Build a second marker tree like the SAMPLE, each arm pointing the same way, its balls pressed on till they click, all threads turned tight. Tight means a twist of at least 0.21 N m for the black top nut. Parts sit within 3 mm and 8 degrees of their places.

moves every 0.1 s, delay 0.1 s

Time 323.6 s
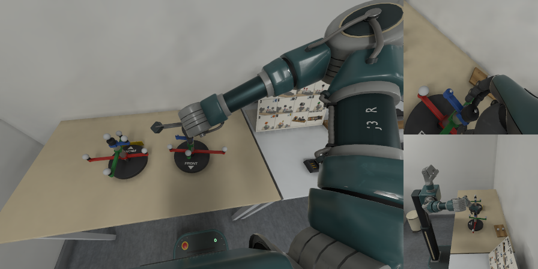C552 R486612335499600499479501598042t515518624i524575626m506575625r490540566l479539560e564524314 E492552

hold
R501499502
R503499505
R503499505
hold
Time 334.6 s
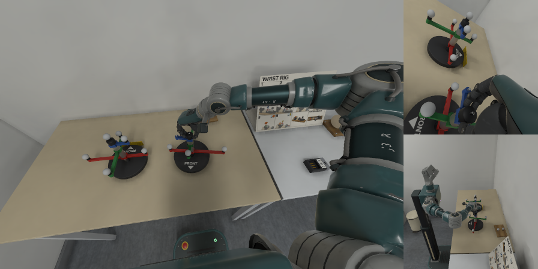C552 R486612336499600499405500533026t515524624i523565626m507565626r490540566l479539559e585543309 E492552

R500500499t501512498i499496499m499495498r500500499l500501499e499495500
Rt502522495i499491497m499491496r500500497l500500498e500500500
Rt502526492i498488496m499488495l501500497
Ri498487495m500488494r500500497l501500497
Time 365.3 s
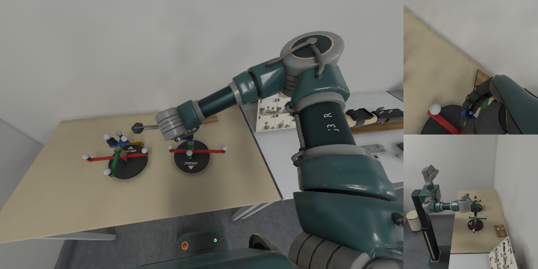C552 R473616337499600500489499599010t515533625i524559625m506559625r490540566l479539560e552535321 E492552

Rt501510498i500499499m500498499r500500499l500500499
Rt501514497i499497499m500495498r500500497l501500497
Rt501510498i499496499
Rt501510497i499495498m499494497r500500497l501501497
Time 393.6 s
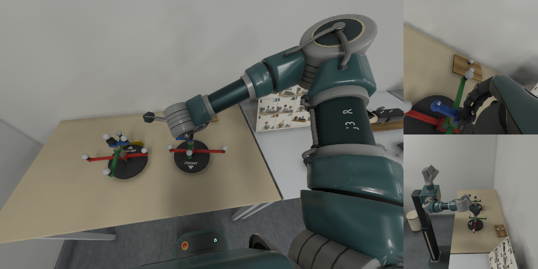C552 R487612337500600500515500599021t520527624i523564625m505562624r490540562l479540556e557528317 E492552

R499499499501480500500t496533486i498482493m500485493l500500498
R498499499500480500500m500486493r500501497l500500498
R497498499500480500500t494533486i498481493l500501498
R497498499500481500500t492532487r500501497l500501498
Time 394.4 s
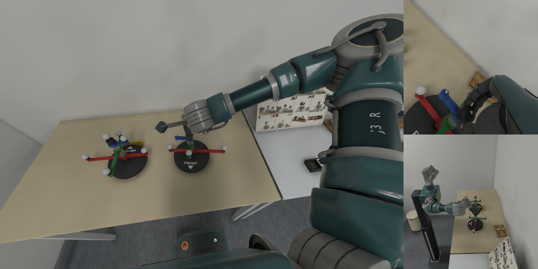C552 R487612337500600500470500596020t520527624i523564625m505560625r490542557l478541551e569528314 E492552

hold
R499499499500494500500t494531487i498484494m501486493r499501500
R499499499500487500500t494529489i498485495m501487494
R499499499500478500500t495527489i499486495m500488494
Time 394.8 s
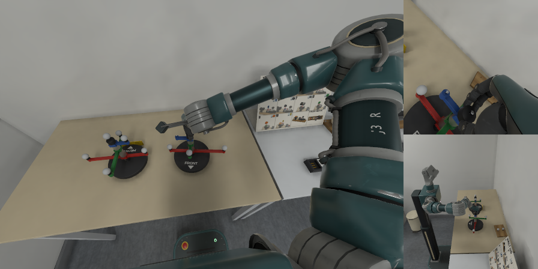C552 R487612337500600500468500595020t516527624i523563625m505562625r490542556l478542551e570528313 E492552

R499499499500472500500t497525491i498488496
R499499499500469500500i498489496
R499499498500470500500t499524492m500488495e516501492
R499499498500474500500t500524492
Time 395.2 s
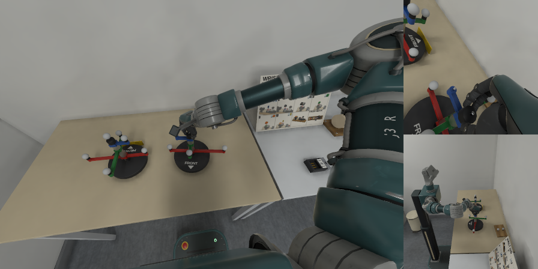C552 R486612337500600500438500578020t512527624i524562625m506563625r490543556l478542551e576528310 E492552

R500499499500480500500i498490497
R500499499500489500500
hold
R500499499500499500500t501523492
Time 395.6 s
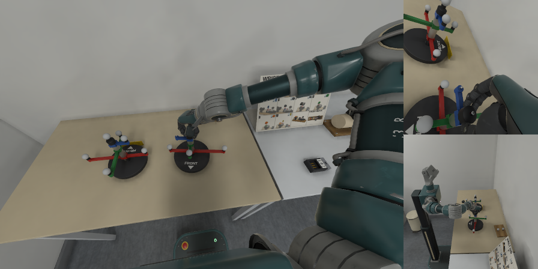C552 R486612337500600500418500557021t511527624i524562625m506563625r490543556l478542551e579527309 E492552

hold
Rt502523492
hold
Rt501512497i499495498m500494498
Rt499500500i500499500m500499500
Rt500499500i500501500m500501500
R499499499t500499500i500501500m500501500
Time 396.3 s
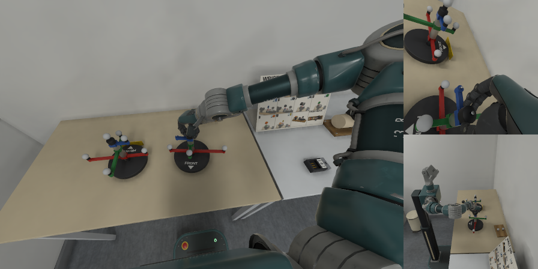C552 R486612337499600500418499557022t512526624i524563625m507564625r490543556l478542551e579527308 E492552

R499499498t500498500i500502500m500502500
Rt500498500i500502500m500502500
Rt501493500i499509500m500509499r500499502l501498502
Rt502495500r500498506l501498503
Ri500506500m500506500r500499505l500498505
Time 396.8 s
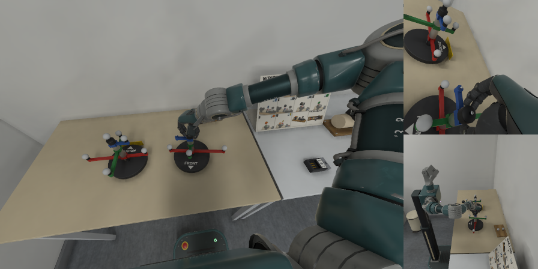C552 R486612337499600500418499557031t512522624i524568625m507568625r490543557l478541552e579527308 E492552

Rt502500500
Rr500500502
Rr500500502l501500502
Rr500500502
R499499499r500500502l501500502
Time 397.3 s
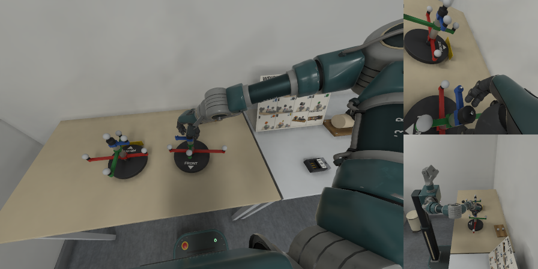C552 R486612337499600500418499557040t515519624i524574625m507574625r490541563l478539557e579527308 E492552

R499493499l500500502
R499484499
R499475505500502500500r500499501
R498470518500504499500
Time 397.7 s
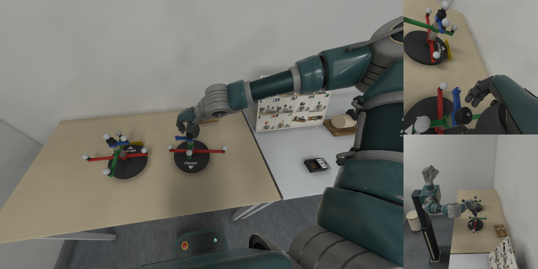C552 R486608337499600500418499557040t515519624i524574625m507574625r490541565l478539559e579525307 E492552

R498475535500506499500r500499501
R498488549500508499500
R500503553500509500500
R501514548500508500500
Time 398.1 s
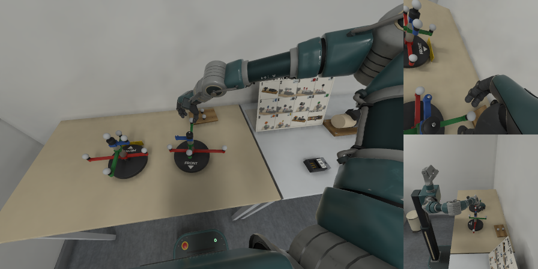C552 R486600353501600500423501564040t515519624i524574625m507574625r490540566l478539559e576521308 E492552

R501520533501506500500
R501521517
R500516505
hold
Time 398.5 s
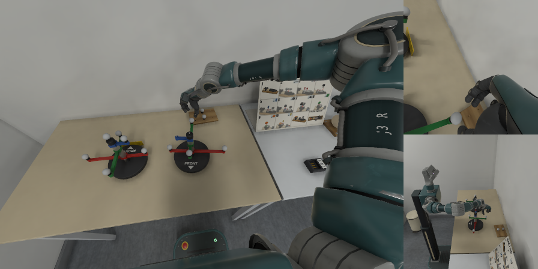C552 R487608364501600500428501569040t515519624i524574625m507574625r490540566l478539559e572527312 E492552

R499502499
hold
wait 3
R498499498
hold
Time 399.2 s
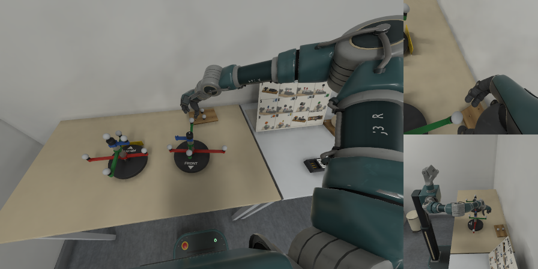C552 R487609365500600500428500569040t515519624i524574625m507574625r490540566l478539559e571528313 E492552

hold
hold
R499507499e496502502
R499515500
R498520500
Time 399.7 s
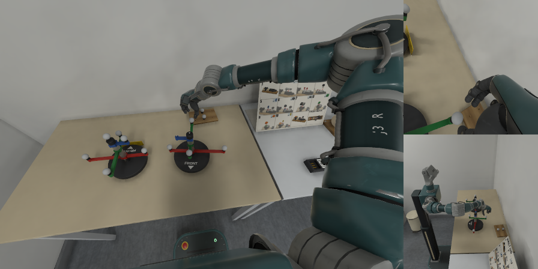C552 R487610365500600500428500569040t515519624i524574625m507574625r490540566l478539559e571528313 E492552

R499520499
R499516498
R499511499
R499505499
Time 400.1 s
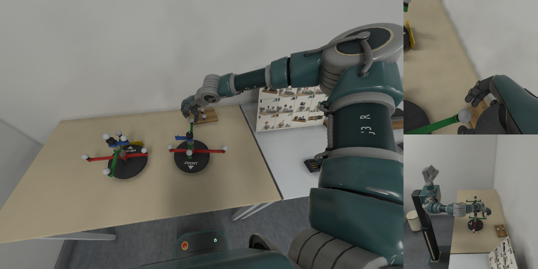C552 R487617365501600500428500569040t515519624i524574625m507574625r490540566l478539559e569531314 E492552

hold
hold
Rt500502501i500497500m500497500
R499500498t500504501i500495500m500495500
Rt500504500i500495500m500495500
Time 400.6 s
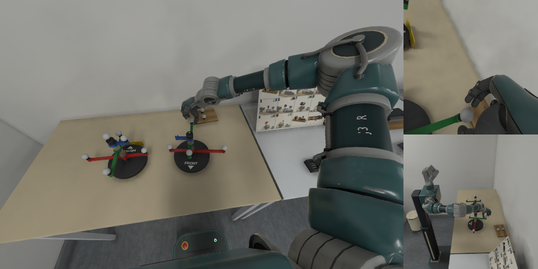C552 R487619365500600500428500569037t515520624i524573625m507573625r490540566l478539559e569532315 E492552

R499500498499500500500t500505500i500495500m500495500
Rt500505500i500495500m500495500
Rt500504500i500495500m500495500
Rt500505500i500495500m500495500
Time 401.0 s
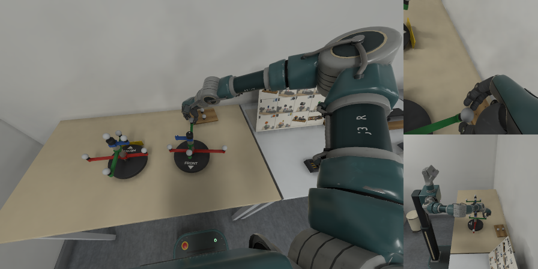C552 R487619365500600499428501569025t515526625i524566625m507566625r490540566l478539559e569532315 E492552

Rt500505500i500495500m500495500
Rt500501500i500495500m500499500
Rt500503499i500498499m500498499
Rt501509498i499497499m499495498r500500499l501500499
Rt501515496i499495498m499493497r500500497l501500497
Rt501516496i499493498m500492497
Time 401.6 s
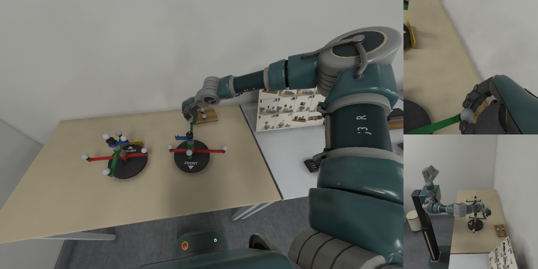C552 R487619365500600499428501569019t515528625i524562625m506563626r490540566l479539559e569532315 E492552

Ri499492498m500492497r500500497l501500497
Rr500500497l501501498
Rl501500498
Rr500500497l500500498
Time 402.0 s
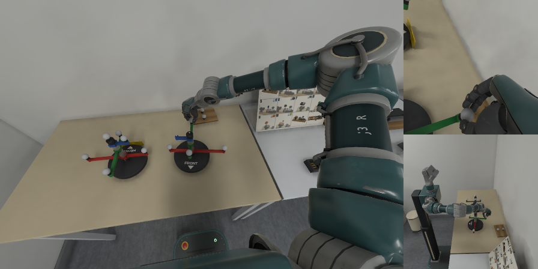C552 R487619365500600499428501569017t515530625i524561626m506563625r490540562l479539556e569532315 E492552

hold
R500500499t501515495r500501497l500500498
hold
R501500499e506508500
R502500499r500501498l500501499e508511500
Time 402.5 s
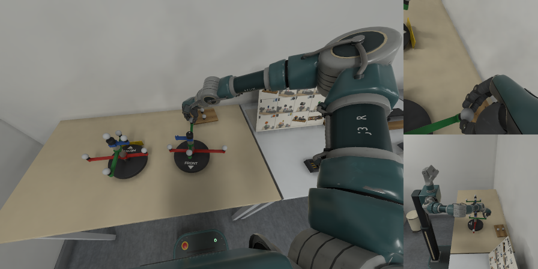C552 R487619365500600499428501569017t515530624i524561626m506563625r490541558l479540553e569532315 E492552

R503500499e508509499
hold
Ri498492497r500502499l500501499
hold
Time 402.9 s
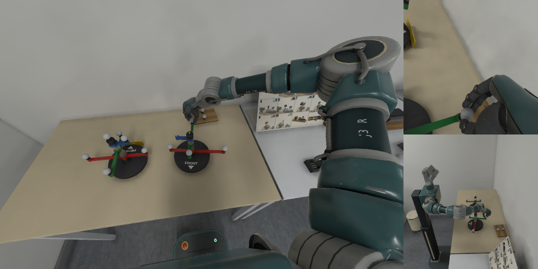C552 R488619365500600499428501569017t516530624i524561626m506563626r490542556l478541551e572535315 E492552

hold
Rt500507498i499496499m500496499
R500499499t501500500i501500500m500499500r500499500
Rt500499500i500501500m500501500
Rt500499500i500501500m500502500
Rt499498500i499502500m500502500
R499500498t499497500i500502500m500503500
Rt499494500i499509499m500506499r500499502l500499501
Ri499509499r500498506l501498505
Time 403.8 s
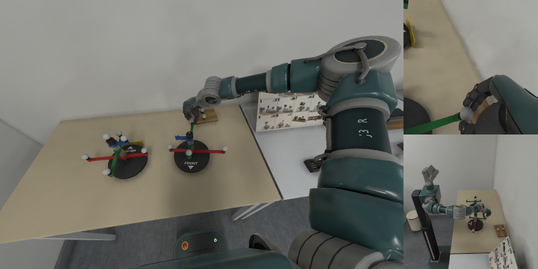C552 R488619365500600499428501569024t516527624i524565626m506566626r490542556l478541551e571535315 E492552

Rt500497500i499505500l500499504
Rl500499503
Ri500498500r500500502l500500502
Rr500500502
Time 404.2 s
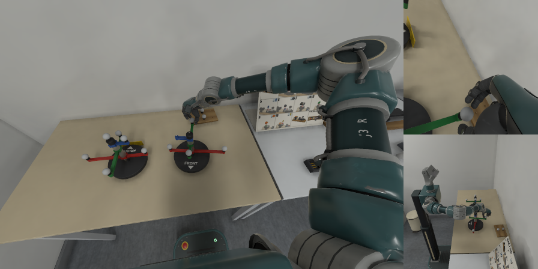C552 R488619365500600499428501569034t515522624i523572626m506571625r491540562l478539556e571535315 E492552

Rl501500502
R499499499r500500502
R499494499r500500502l500500502
R499485498l500500502
R497475494501503500500r499500502
R492467487501508500500
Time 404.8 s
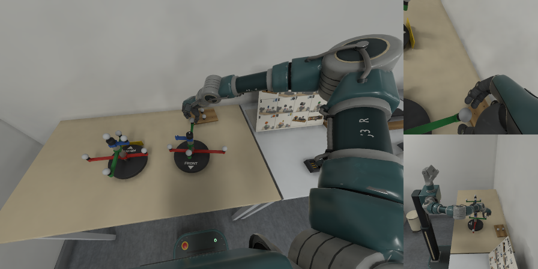C552 R488617365500600499428501569034t515522624i523571625m506571625r491540565l478539559e572534314 E492552

R485467476500516500500
R478472465500523500500
R476480458500528500500
R476486456501530500500
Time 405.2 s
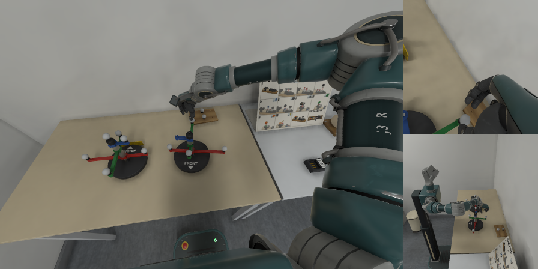C552 R483604357500600500443500582034t515522624i523571625m506571625r490540566l479539559e569526312 E492552

R479493458501529500500e462483505
R483501462500526500500e459487505
R488509471500520500500e466496506
R493516482499512500500
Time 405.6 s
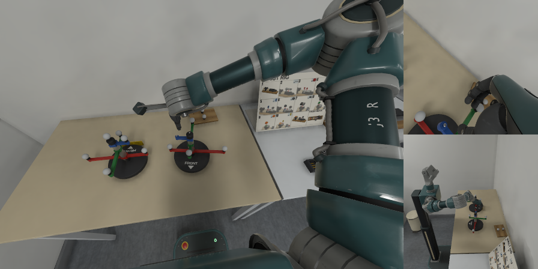C552 R475601341500600501479499598034t515522624i523571625m506571625r490540566l478539559e556519314 E492552

R497515492499506500500
R499508497
R499501498500500499500
hold
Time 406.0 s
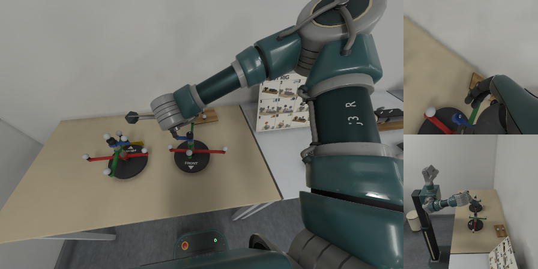C552 R474606337500600500490500600034t515522624i523571625m506571625r490540566l478539559e550521316 E492552

hold
R499508500
R499515501
R499521500
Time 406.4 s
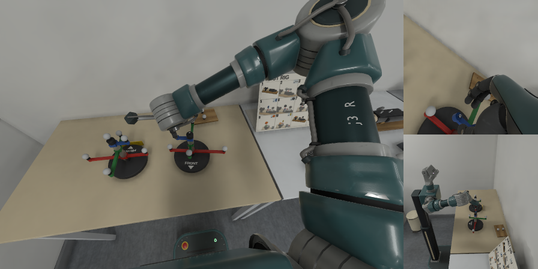C552 R473607337500600500490500599034t515522624i523571625m506571625r490540566l478539559e549521316 E492552

R499519500
R499516498500500501500
R499510499
R499506498
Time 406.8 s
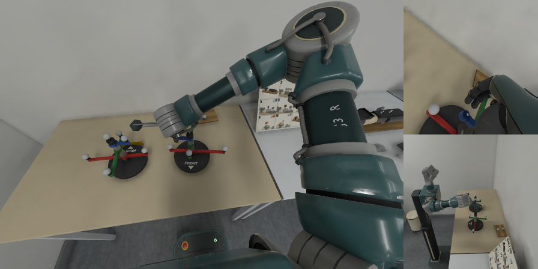C552 R473614337500600500490500599034t515522624i523571625m506571625r490540566l478539559e548526318 E492552

hold
hold
hold
Rt500505500i500496500m500495500
hold
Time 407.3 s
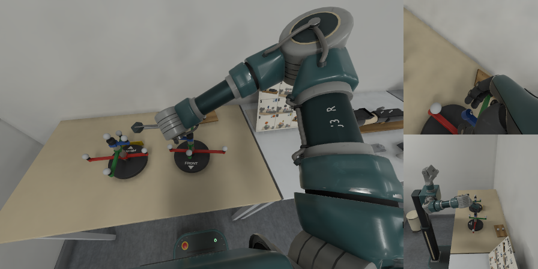C552 R473616337500600500490500599034t515522624i523571625m506571625r490540566l478539559e548527319 E492552

Rt500505500i500496500m500495500
Rt500504500i500496500m500495500
Rt500504500i500496500m500495500
Rt500504500i500496500m500495500
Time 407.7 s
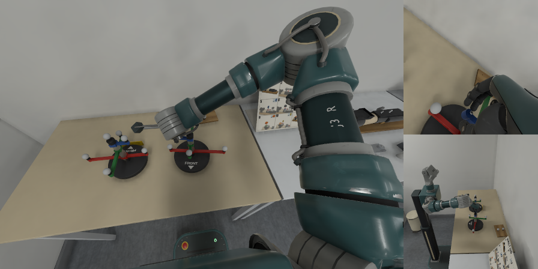C552 R473616337500600500490500599023t515528624i523566625m506565625r490540566l478539559e548527319 E492552

Rt500504500i500496500m500495500
Rt500504500i500496500m500495500
Rt499504500i500495500m500495500
Rt499505500i500495500m500500499
